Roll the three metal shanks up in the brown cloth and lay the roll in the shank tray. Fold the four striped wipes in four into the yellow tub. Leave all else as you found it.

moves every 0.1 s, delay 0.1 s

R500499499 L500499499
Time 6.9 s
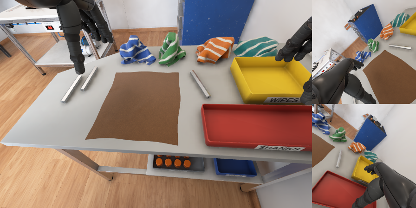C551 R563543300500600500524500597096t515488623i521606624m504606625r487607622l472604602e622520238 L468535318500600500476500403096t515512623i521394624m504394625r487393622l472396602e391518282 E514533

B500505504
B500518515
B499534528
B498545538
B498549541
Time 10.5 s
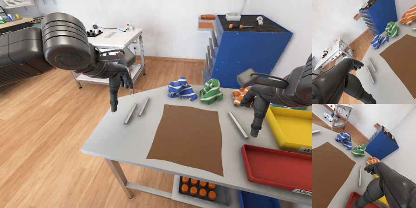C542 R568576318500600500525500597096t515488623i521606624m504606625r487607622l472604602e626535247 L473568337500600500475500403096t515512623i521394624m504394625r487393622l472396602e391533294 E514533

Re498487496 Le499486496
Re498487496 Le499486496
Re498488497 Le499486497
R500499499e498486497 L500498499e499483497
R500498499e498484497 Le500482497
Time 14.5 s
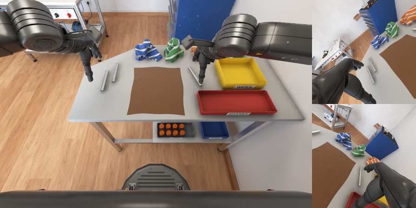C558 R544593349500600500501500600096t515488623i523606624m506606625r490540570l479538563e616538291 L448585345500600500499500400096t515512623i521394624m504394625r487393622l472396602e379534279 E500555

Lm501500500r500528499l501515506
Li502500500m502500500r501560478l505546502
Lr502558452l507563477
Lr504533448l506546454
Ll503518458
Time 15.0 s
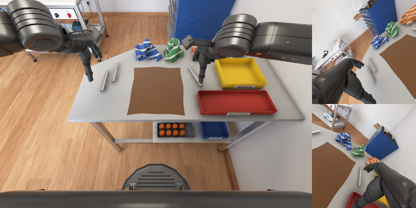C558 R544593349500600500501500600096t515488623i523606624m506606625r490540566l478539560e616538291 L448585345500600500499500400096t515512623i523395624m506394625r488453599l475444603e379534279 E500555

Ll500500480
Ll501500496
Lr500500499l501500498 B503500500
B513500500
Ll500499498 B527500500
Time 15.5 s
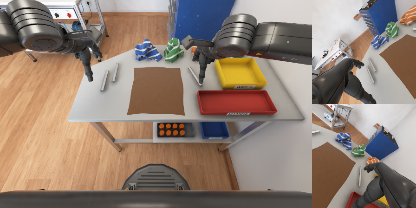C558 R544593349500600500501500600096t515488623i523606624m506606625r490540566l478539560e616538291 L448585345500600500499500400096t515512623i523394624m506394625r490460567l479462562e379534279 E500555

B539500500
B542500500
B538500500
B524500500
hold
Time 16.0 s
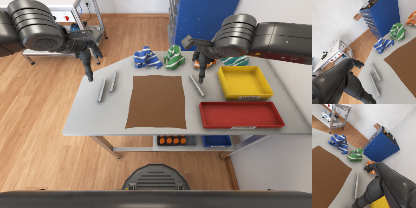C558 R544594349500600499501501600096t515488623i523606624m506606625r490540566l478539560e616538289 L448586344500600499499499400096t515512623i523394624m506394625r490460566l479461560e379534277 E500555

hold
hold
hold
hold
hold
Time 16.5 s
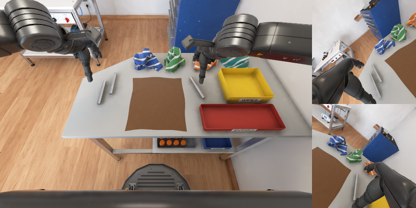C558 R544592349500600501501499600096t515488623i523606624m506606625r490540566l478539560e616538292 L448584344500600501499501400096t515512623i523394624m506394625r490460566l479461560e379534280 E500555

hold
hold
hold
hold
R499499500500500501500
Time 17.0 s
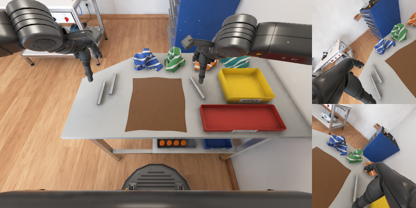C558 R544593349500600500501500600096t515488623i523606624m506606625r490540566l478539560e616538291 L448585344500600500499500400096t515512623i523394624m506394625r490460566l479461560e379534279 E500555

R496498500499500504500
R492497499499501507500
R489495498499501510500
R486492497499501513500
R483489497498502517500e505500495 L500499499
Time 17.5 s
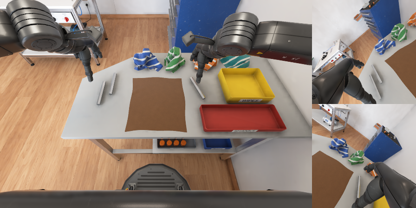C558 R541592349491600499502502600096t515488623i523606624m506606625r490540566l478539560e617539290 L448585345500600500499500400096t515512623i523394624m506394625r490460566l479461560e379534279 E500555

R480486498498503520500
R478481498497503523500
R476477497496503526500
R473474496494505530500e506504494
R470476494488507534500
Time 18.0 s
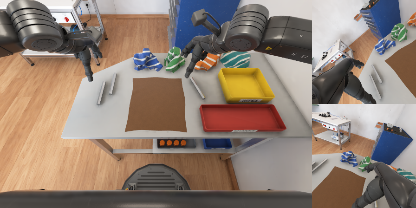C558 R529584348457590495504507600096t515488623i523606624m506606625r490540566l478539560e619541288 L448585345500600500499500400096t515512623i523394624m506394625r490460566l479461560e379534279 E500555

R469484492479510535500
R468494492471512535500
R469500493465513534500
R470502495460515534500
R473501499457517534500
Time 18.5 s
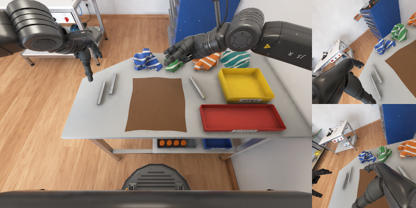C558 R511576345412544482507549587096t515488623i523606624m506606625r490540566l478539560e618548289 L448585345500600500499500400096t515512623i523394624m506394625r490460566l479461560e379534279 E500555

R476500504455518534500
R481500510451520535500
R486502516448521535500
R491507521445521535500
R496513526443522535500
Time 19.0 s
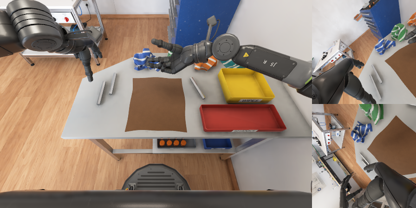C558 R499574349403477508479595524096t515488623i523606624m506606625r490540566l478539560e614563292 L448585345500600500499500400096t515512623i523394624m506394625r490460566l479461560e379534279 E500555

R502515529444522535500e490530498
R508508530453521532500e493520498
R513495529464519527500e497509498
R517483528474518522500
R520482527478518519500e502495501
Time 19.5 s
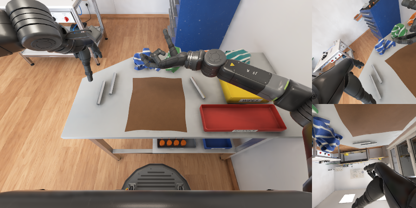C558 R501578365435462566430564468096t515488623i523606624m506606625r490540566l478539560e609575291 L448585345500600500499500400096t515512623i523394624m506394625r490460566l479461560e379534279 E500555

R522487526478518517500e503493501
R523494524477518515500e503492501
R524500521476518513500e502493501
R523509516474516511500e502493501
R521514511473515509500e502493501 L501499499
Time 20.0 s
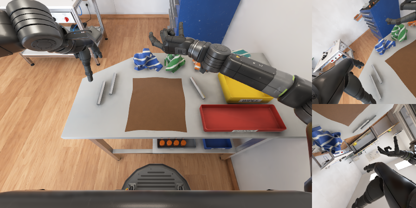C558 R515574381474484595405522478096t515488623i523606624m506606625r490540566l478539560e610572292 L448585345500600500499500400096t515512623i523394624m506394625r490460566l479461560e379534279 E500555

R519517506472514508500e502493501
R516521500471512507500e502494501
R513523494471510506500e502493501
R512524490471509504500e501493501
R515526490471509501500e500493502
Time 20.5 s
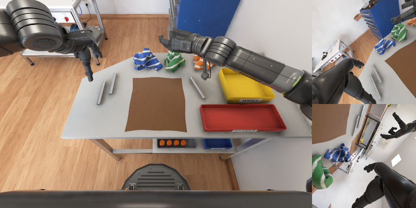C558 R525586384496530595400502495096t515488623i523606624m506606625r490540566l478539560e612568292 L448585345500600500499500400096t515512623i523394624m506394625r490460566l479461560e379534279 E500555

R525530496471510496500e498493504
R536534502472510490500e496496505
R542533503472508488500e494496507
R540528497472504489500e493496507
R534521490472501491500e493495507
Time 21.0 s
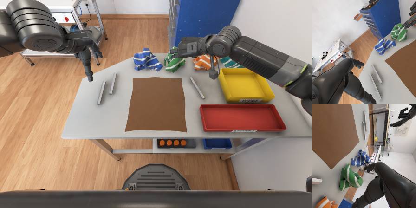C558 R540604382515571569401513509096t515488623i523606624m506606625r490540566l478539560e610566294 L448585345500600500499500400096t515512623i523394624m506394625r490460566l479461560e379534279 E500555

R526515484474498494500e492497507
R520510480475495497500e493497506
R515504479478493500500
R512499480480493503500
R509496480482492504500
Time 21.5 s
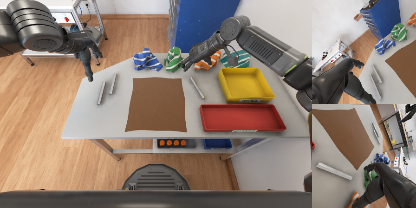C558 R553612373520592533403523495096t515488623i523606624m506606625r490540566l478539560e608564297 L448585345500600500499500400096t515512623i523394624m506394625r490460566l479461560e379534279 E500555

R506493482484492505500
R504491483486492506500
R503491485488493506500
R503491487491493506500e497495504
R502491490493494505500
